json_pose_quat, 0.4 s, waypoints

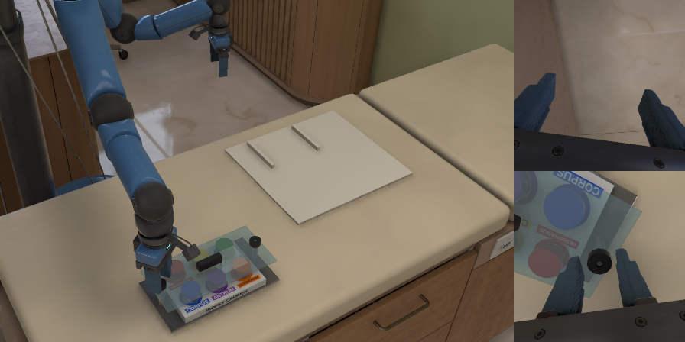R 151 -852 867, 0 0 -100, -61 -79 0, 38. L 529 67 816, 0 0 -100, 0 100 0, 94. Base. Camera 30 -1774 1925, 26 73 -63, 95 -30 4
{"right": {"position": [0.151, -0.852, 0.867], "rotation": [0.001, 0.946, -0.323, 0.000], "gripper": 0.038}, "left": {"position": [0.529, 0.067, 0.816], "rotation": [0.000, 0.000, -1.000, 0.000], "gripper": 0.094}, "base": [0.000, 0.000, 0.000]}

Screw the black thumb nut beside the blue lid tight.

{"right": {"position": [0.151, -0.852, 0.928], "rotation": [0.001, 0.947, -0.321, 0.000], "gripper": 0.060}}
